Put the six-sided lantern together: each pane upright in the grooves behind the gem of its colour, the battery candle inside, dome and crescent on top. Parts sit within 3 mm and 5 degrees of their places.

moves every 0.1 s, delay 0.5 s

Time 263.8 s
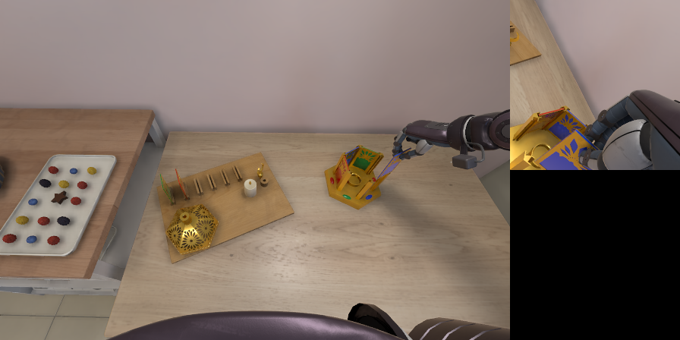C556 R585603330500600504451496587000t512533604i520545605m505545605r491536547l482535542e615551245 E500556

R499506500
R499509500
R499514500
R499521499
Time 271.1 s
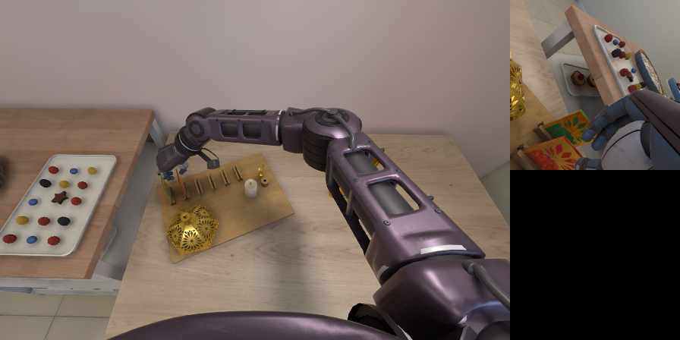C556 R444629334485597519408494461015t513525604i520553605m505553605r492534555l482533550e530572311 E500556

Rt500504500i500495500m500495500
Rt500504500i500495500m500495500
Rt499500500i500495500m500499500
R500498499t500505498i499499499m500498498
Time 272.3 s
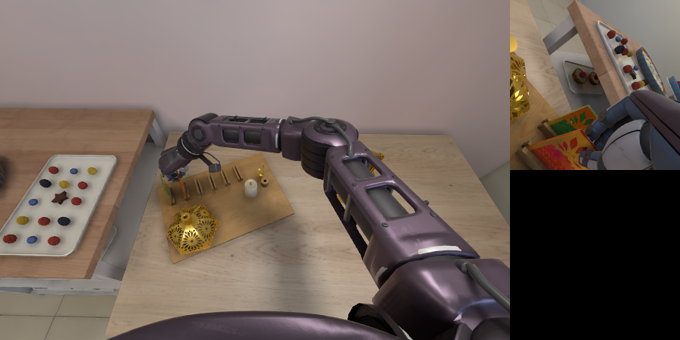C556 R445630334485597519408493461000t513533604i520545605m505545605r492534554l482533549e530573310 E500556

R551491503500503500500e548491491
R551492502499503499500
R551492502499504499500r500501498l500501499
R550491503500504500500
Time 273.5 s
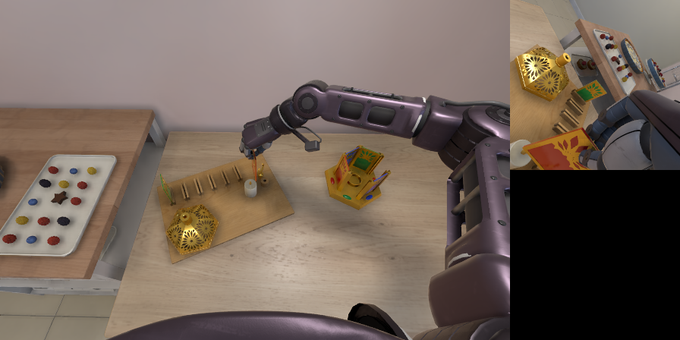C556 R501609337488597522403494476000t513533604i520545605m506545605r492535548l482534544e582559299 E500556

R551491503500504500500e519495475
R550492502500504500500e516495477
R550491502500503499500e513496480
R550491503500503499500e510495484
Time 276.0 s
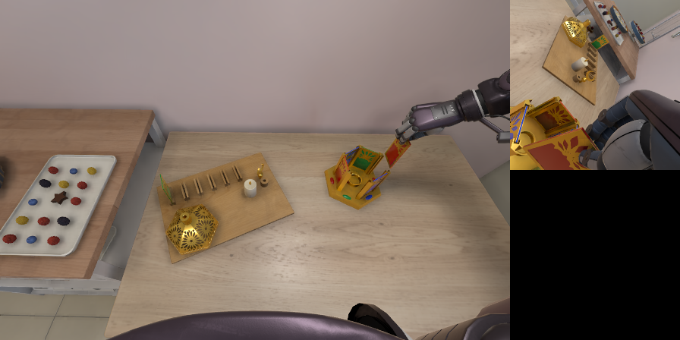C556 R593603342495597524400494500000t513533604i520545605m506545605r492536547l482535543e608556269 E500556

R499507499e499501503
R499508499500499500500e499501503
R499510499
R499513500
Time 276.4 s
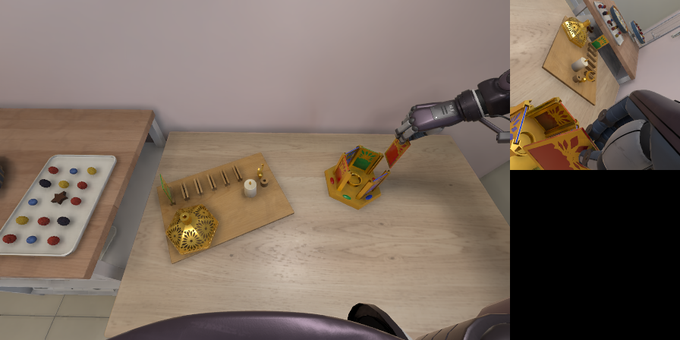C556 R592603342494597524400494500000t513533604i520545605m506545605r492536547l482535543e608556269 E500556

R499521499
R499528499
R499531499
R499531499
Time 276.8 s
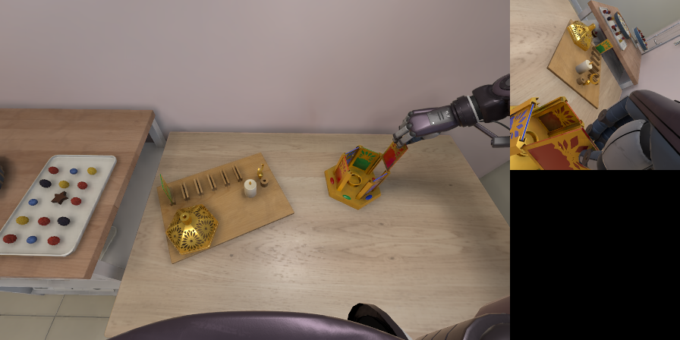C556 R592607341492596525400493495000t513533604i520545605m506545605r492536547l482535543e607557270 E500556

R499527499t500510497i499496499
R499521499
R499515499
R499510499
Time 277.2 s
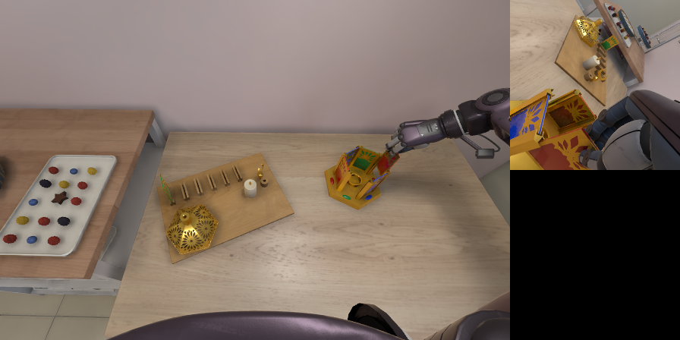C556 R592618341492596525400493495000t513533604i520545605m506545605r492536547l482535543e606561272 E500556

hold
hold
hold
R499500499t500505498i500498499m499497498
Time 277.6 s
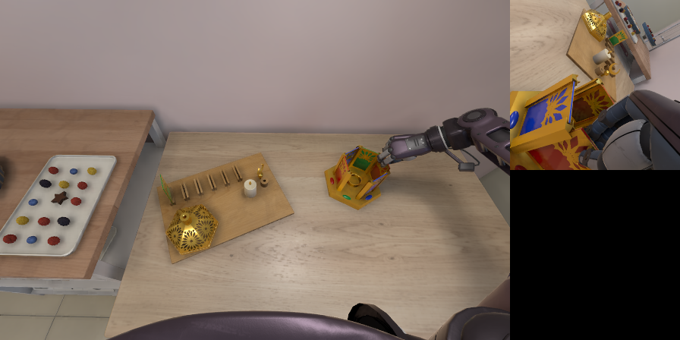C556 R593629341492596525400493495000t513533604i520546605m506545605r492536547l482535543e603567274 E500556

R499501499t501500500i500499500m500499500
Rt500498500i500502500m500502500
Rt500496500i500504500m501504500
Rt500493500i500507500m500508500r500500501l500500501
Rr500499504l500500503
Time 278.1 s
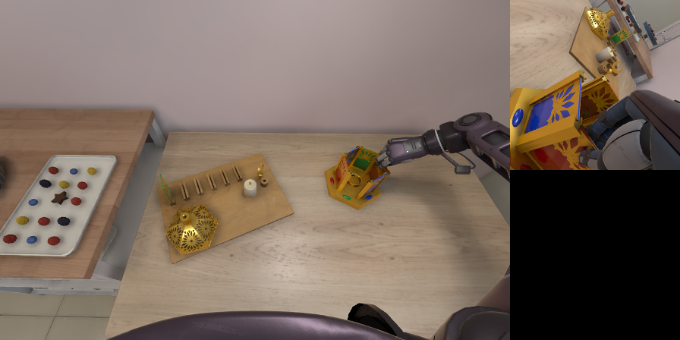C556 R592631341492596525400493495000t513533604i520546605m506545605r492536547l482535543e603568274 E500556

Rt500496500r500499503l500499502
R499498500t500499500r500497504l501498504
R499491500r500498503l500499503
R497482499r500499503
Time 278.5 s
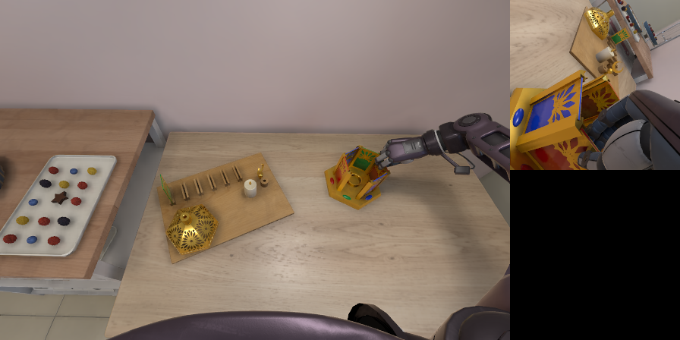C556 R592631341492596525400493495003t513531604i520547605m506547605r492536547l482535543e603568274 E500556

R489473498499499500500l500500501e507485495
R478471498498498500500r500501502l501499502e506483496
R463478497498496499500
R451488496497496499500l500500501
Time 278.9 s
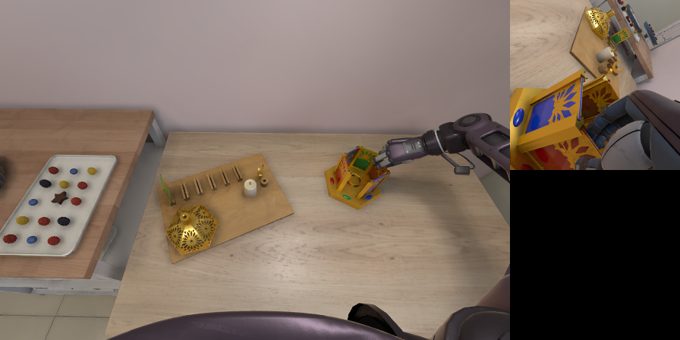C556 R592630341492596525400493495015t513525604i520553605m506553605r492533552l482533547e603567274 E500556

R446496495497496500500l500500501
R445500495498497500500
R446501495498497500500
R445501495498497500500e490499517
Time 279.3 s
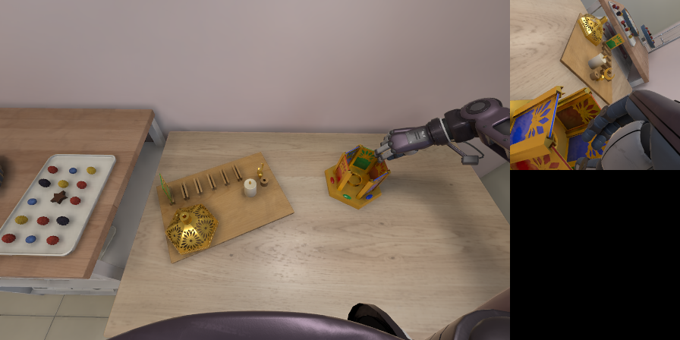C556 R586619341492597523400493494015t513525604i520553605m506553605r492534554l482533549e606560272 E500556

R446501495498497500500
R445501495498496500500
R446502495497496500500
R447501495497497500500
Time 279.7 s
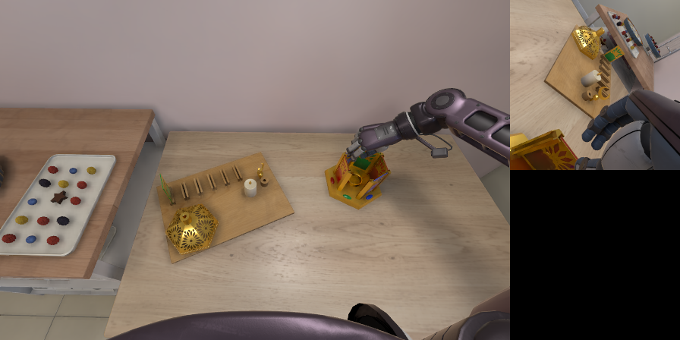C556 R566618339492598520401494489015t513525604i520553605m506553605r492534555l482533550e605561274 E500556

R446501495498497500500e478501524
R446501495498497500500e474499526
R447500495498497500500
R446501495498497500500
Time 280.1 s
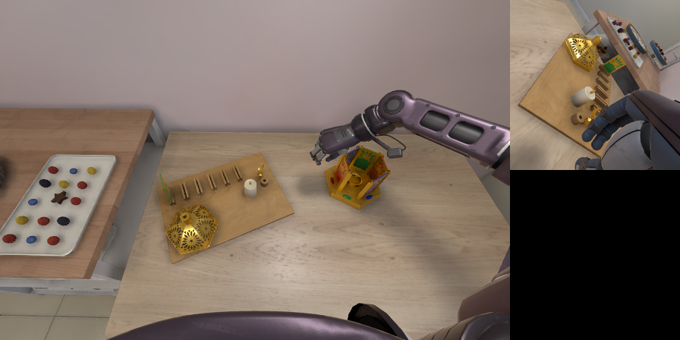C556 R542619338492598516401494484015t513525604i520553605m506553605r492534555l482533550e600561282 E500556

R446501495498497500500
R446501495498497500500e463501522
R446501495498497500500e459500521
R446501495498497500500e457503518
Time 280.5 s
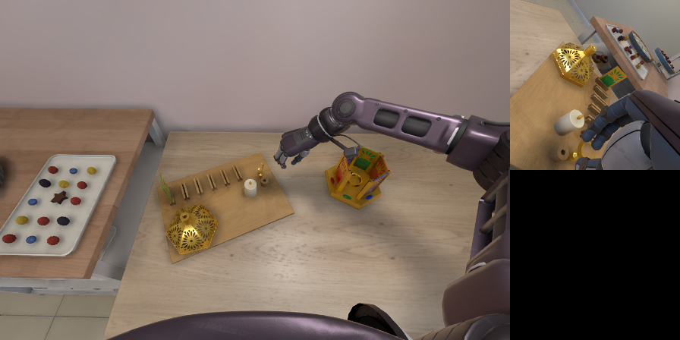C556 R519619336492599511402494479015t513525604i520553605m506553605r492534555l482533550e590562293 E500556

R446501495498497500500e455504515
R446500495498497500500e453505512
R446500495499497500500e451504509
R446501495499497500500e450504505
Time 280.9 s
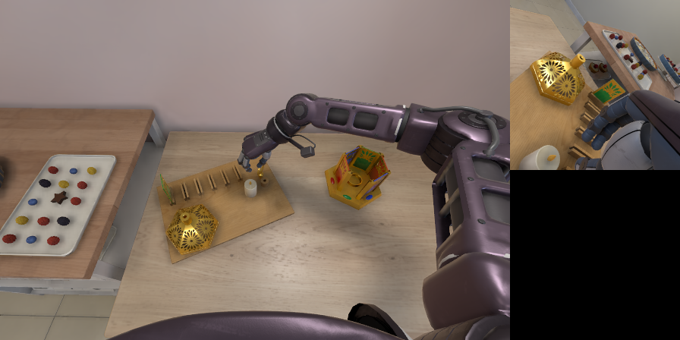C556 R495620334491599507403494475015t513525604i520553605m506553605r492534555l482533550e574563304 E500556

R446502495498497500500e447505501
R447502494498497500500e445511496
R450503495498497500500e446514490
R456505495498497500500
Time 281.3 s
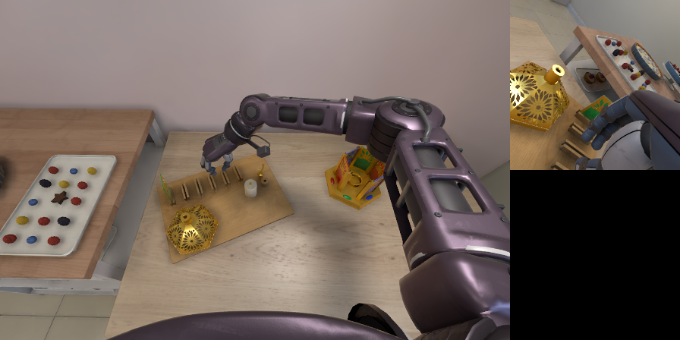C556 R472621332492600503405493471015t513525604i520553605m506553605r492534555l482533550e554565311 E500556

R469507496
R482507498500499500500
R493504499
hold
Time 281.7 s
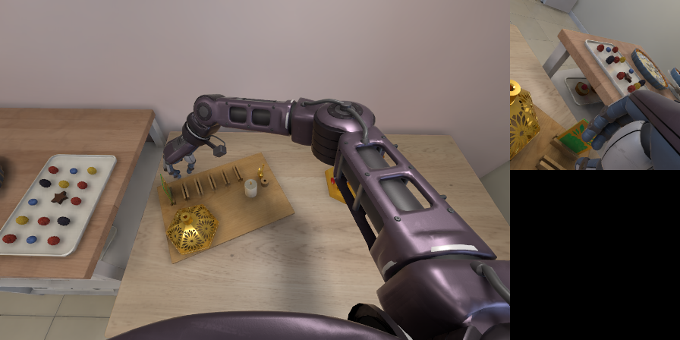C556 R448622331492600499406492466015t513525604i520553605m506553605r492534555l482533550e531568312 E500556

hold
hold
hold
R500500500
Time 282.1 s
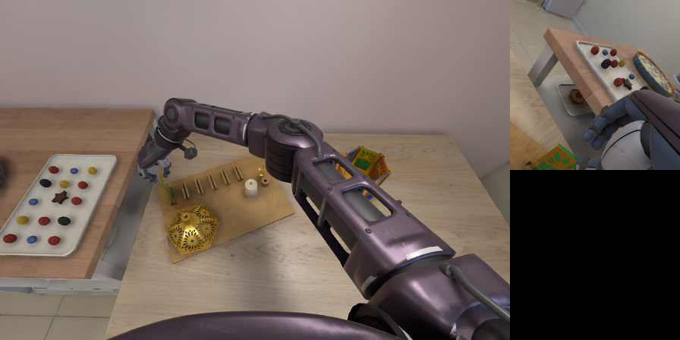C556 R434625329493600496407492463015t513525604i520553605m506553605r492534555l482533550e512572306 E500556

R501500500
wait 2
R500500499
R499504499
R499508499501499500500
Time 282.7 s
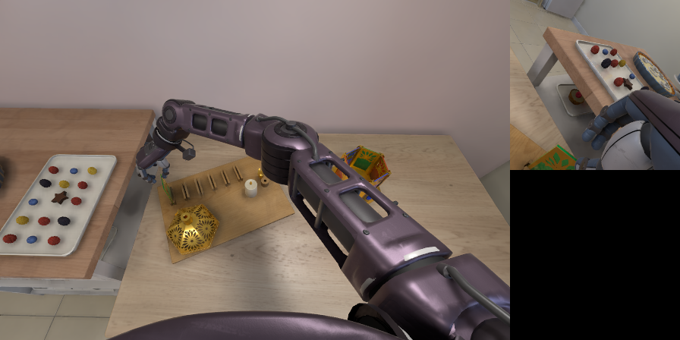C556 R434625330492600497407492463015t513525604i520553605m506553605r492534555l482533550e512572306 E500556

R500512499501499499500
R500514500
R499513500500499499500
R499510499t500505500i500495500m500495500
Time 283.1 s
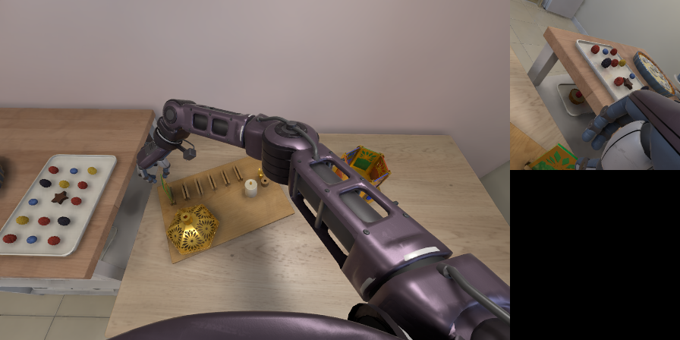C556 R434625330492600497407492463015t513525604i520553605m506553605r492534555l482533550e513572307 E500556

R500506499
R500502499t500505500i500494500m500494500
Rt500505500i500494500m500494500
R500500499t500504500i500494500m500494500
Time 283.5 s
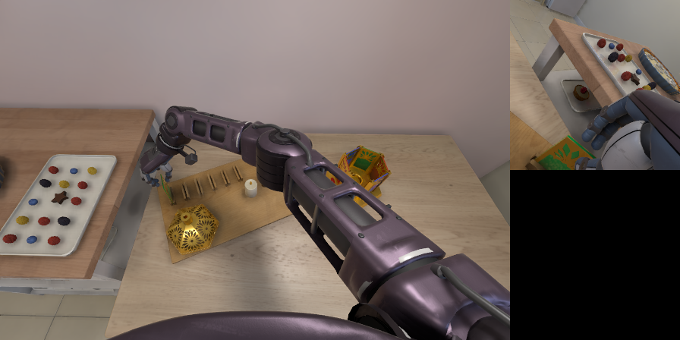C556 R434631330493600497408493462015t513525604i520553605m506553605r492534555l482533550e510574305 E500556

Rt500505500i499495500m500495500
Rt500503499i499498499m499498499
R500499499t501508497i499497498m499497498r500500499l500500498
R500492499t501513494i498495497m499495496r500500497l501500498
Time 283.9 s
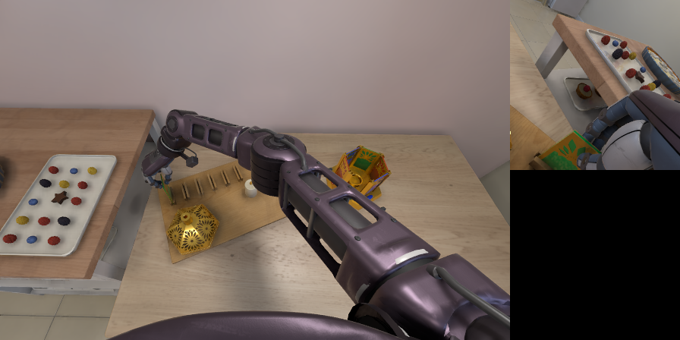C556 R434633330494600497408493462004t513530605i520548606m506548606r492534555l482533550e508576303 E500556

R500483500501501500500i499496498
R500473500501505500500t502516495i499495498m500494498l501500498
R501466499500510500500t502515495r500500498e522477515
R505465499500515500500r500500498l500500498e527476516
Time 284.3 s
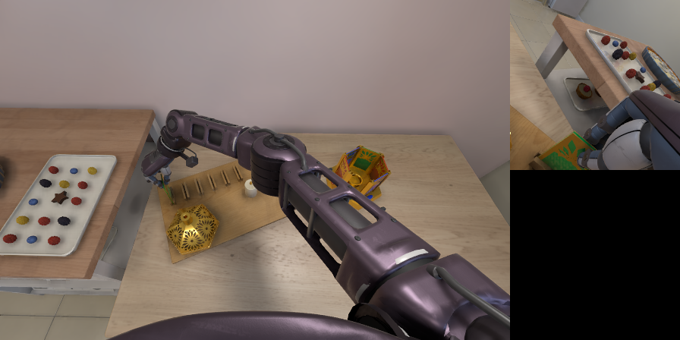C556 R434633330494600497408493462000t513531605i520544606m506544606r492534555l482533550e508576303 E500556

R509468499500517500500e530480513
R514471499499518500500m499493496r500500498l500500498e532476511
R518475499499519500500e531470510
R524482499500519500500r500500498l500501498
